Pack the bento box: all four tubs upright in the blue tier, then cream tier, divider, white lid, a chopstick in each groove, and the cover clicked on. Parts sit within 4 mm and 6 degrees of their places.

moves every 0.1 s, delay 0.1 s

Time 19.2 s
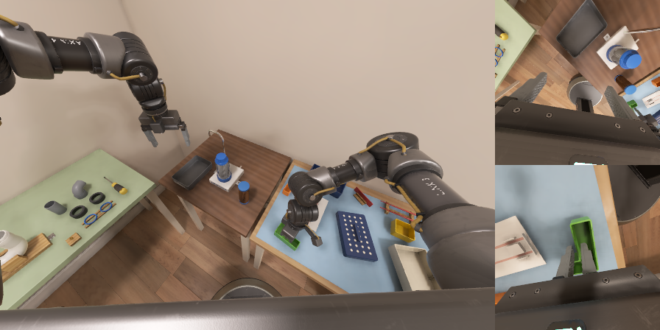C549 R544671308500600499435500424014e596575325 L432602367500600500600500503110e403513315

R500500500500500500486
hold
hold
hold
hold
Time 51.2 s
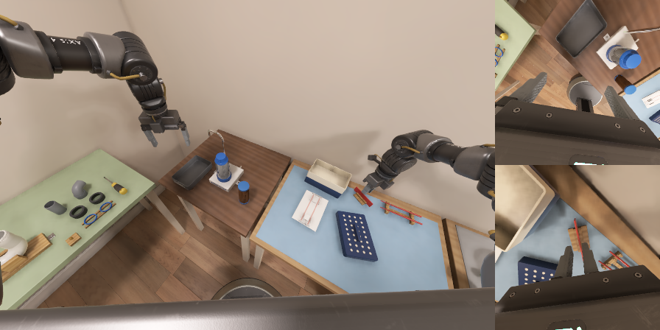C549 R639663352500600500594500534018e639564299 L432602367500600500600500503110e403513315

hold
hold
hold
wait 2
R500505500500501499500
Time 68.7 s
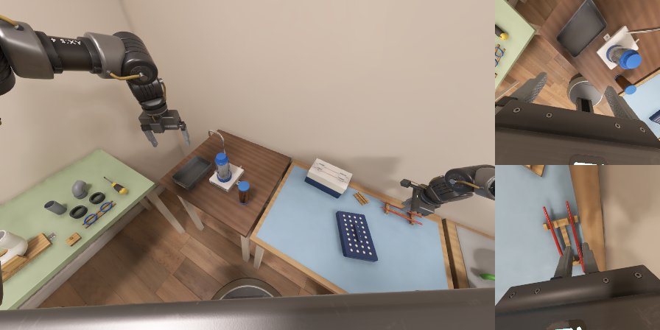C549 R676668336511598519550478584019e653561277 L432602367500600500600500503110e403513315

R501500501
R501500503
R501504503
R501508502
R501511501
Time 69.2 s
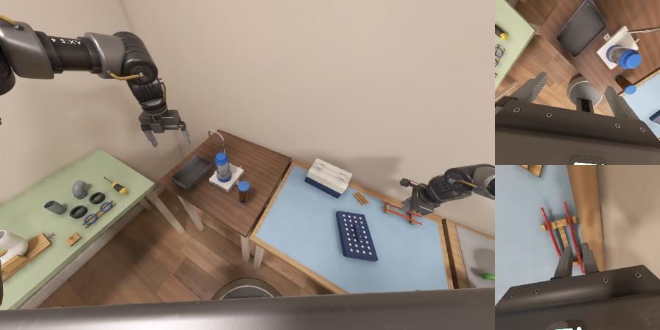C549 R676669337511598519550478584019e652562278 L432602367500600500600500503110e403513315

R501511501
R500509500
R500506499
hold
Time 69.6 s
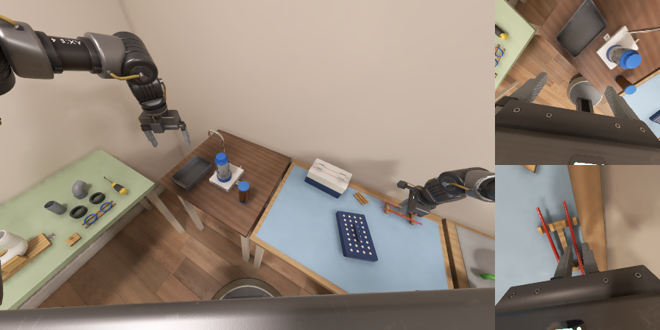C549 R677673337511598519550478584019e651565280 L432602367500600500600500503110e403513315

hold
R500500500500500500481
R500500500
hold
hold
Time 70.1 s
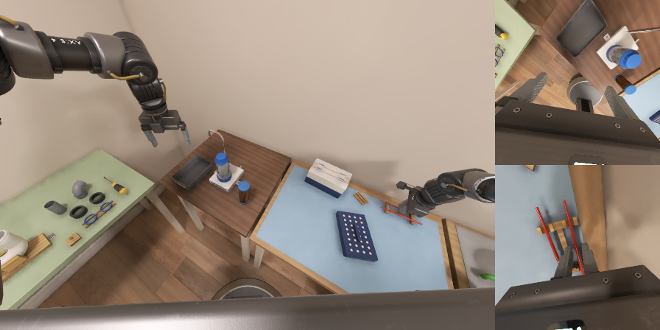C549 R677674337511598519550478584007e651565280 L432602367500600500600500503110e403513315

hold
hold
R500498500
R500492500
R499485500
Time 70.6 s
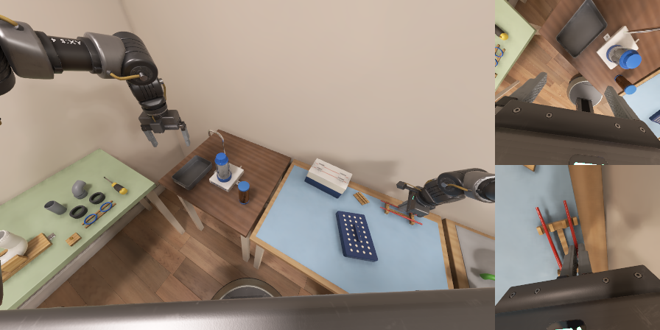C549 R677673337511598519550478584005e651564279 L432602367500600500600500503110e403513315

R494478503
R487474507500501500500
R473472516499502501500e499483505
R461473522498502501500e494483514
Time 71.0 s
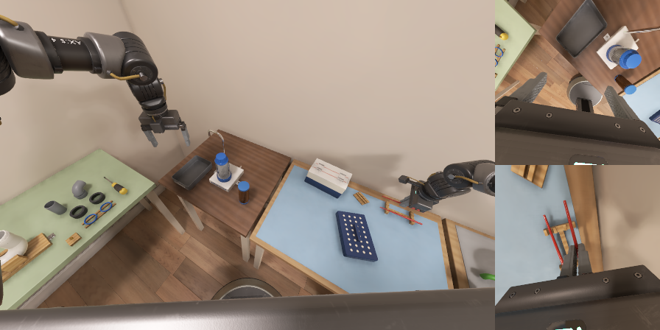C549 R671663341511598519551479583005e652559278 L432602367500600500600500503110e403513315

R453474527498502501500
R452476528498502501500
R452478527498502501500
R452479528498502501500
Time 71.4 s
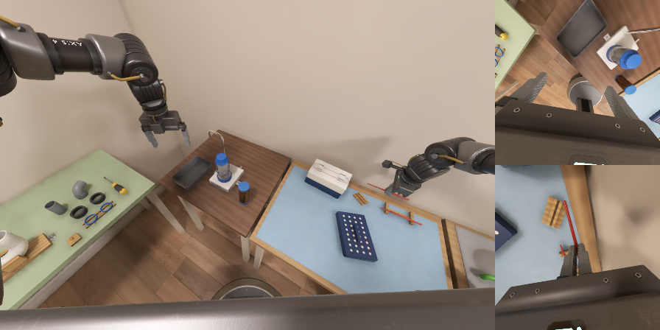C549 R652653352510598516554481582005e648555287 L432603367500600500600500503110e403513315

R451482527498502501500
R452486527498502501500
R452491527498502501500e473495535
R452496527498502501500e469498536
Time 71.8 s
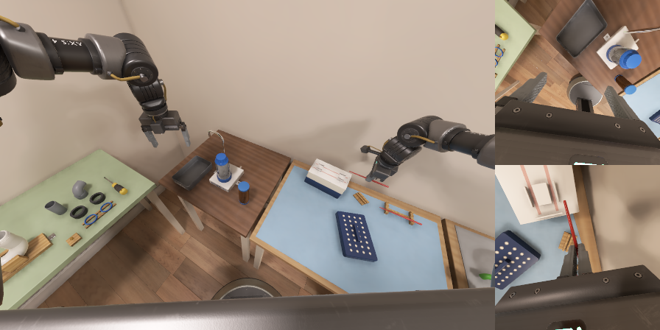C549 R632647363509599513556484581005e638552301 L432602367500600500600500503110e403513315

R453500527498502501500e466502535
R453503527499502501500e464503534
R456506525499502501500
R461506522
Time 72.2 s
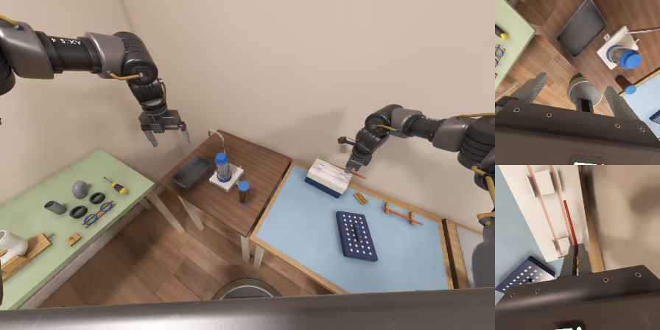C549 R613647374508599510559487580005e624553314 L432602367500600500600500503110e403513315

R473507515499501501500
R485507508
R494505503
R499503500 L501499499
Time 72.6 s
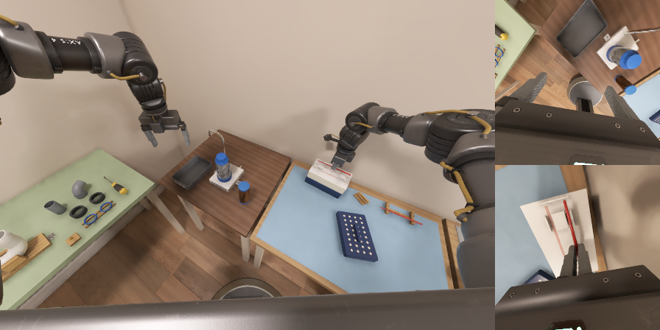C549 R605650378508599509560488579005e616556319 L432602367500600500600500503110e403513315

hold
R500501500
hold
R500500500
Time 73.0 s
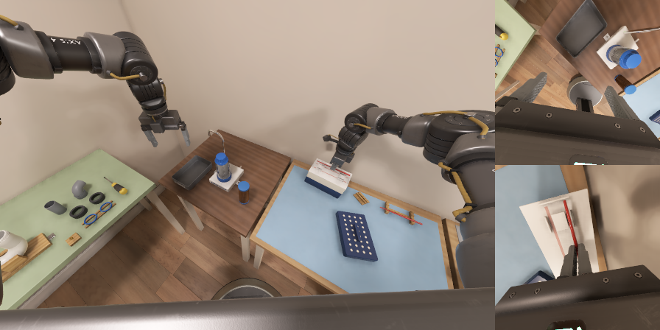C549 R605651378508599509560488579005e616556319 L432602367500600500600500503110e403513315

hold
hold
hold
R500501500
R500502500501500500500
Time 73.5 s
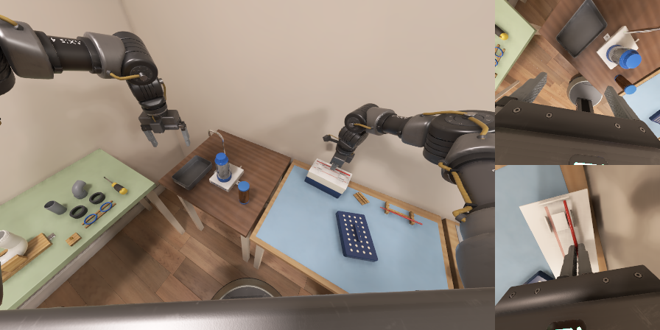C549 R605651379508599509560488579005e616556319 L432602367500600500600500503110e403513315

R500505500
R501506499
R500506499
R500504500
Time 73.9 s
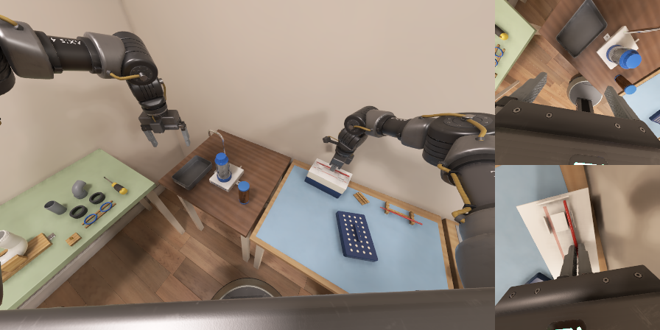C549 R605653378508599510560487579005e616557319 L432602367500600500600500503110e403513315

hold
R500501500
hold
hold
hold
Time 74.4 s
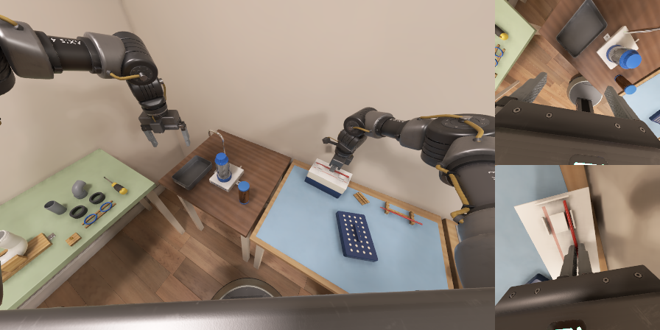C549 R605654379508599510560487579005e616558319 L432602367500600500600500503110e403513315

R500500500500500500511
hold
hold
hold
R501496498
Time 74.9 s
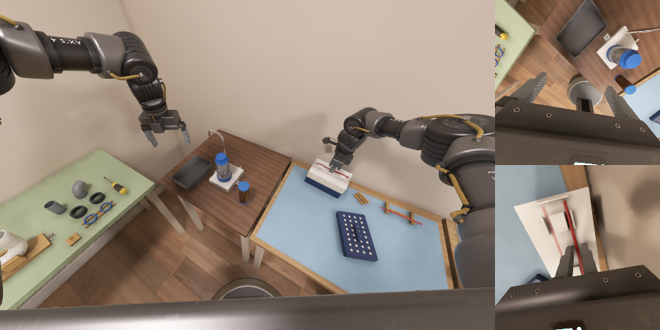C549 R605654379508599510560487579016e616558319 L432602367500600500600500503110e403513315

R504489496
R513482490499500501500
R524477482499499501500
R533481475499498501503
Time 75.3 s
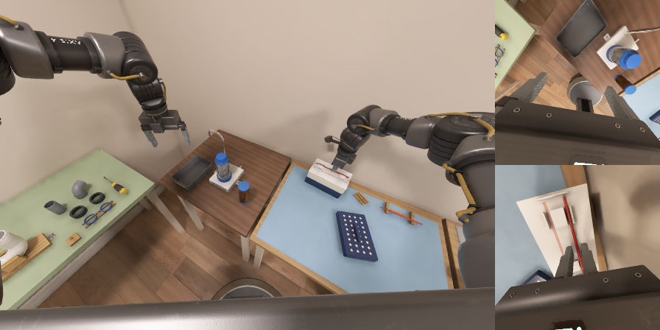C549 R609649376507599509560488579016e623554315 L432602367500600500600500503110e403513315

R539489471498498501500
R541499469498498502500
R541505470498498502500e529499472
R541511469498498501500e525499473
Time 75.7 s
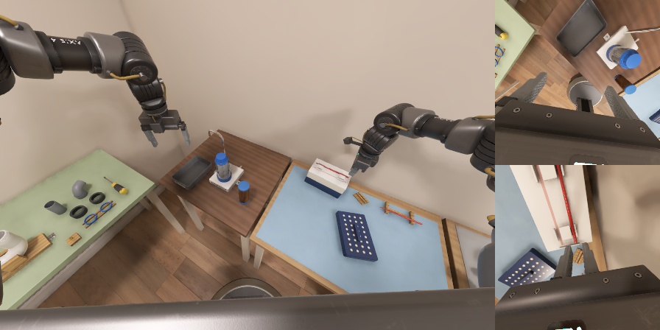C549 R624645364505600508557491581019e636552303 L432602367500600500600500503110e403513315

R541514470498498501500e521502474
R541518469498498501500
R541520469498498501500
R542522469498499501500
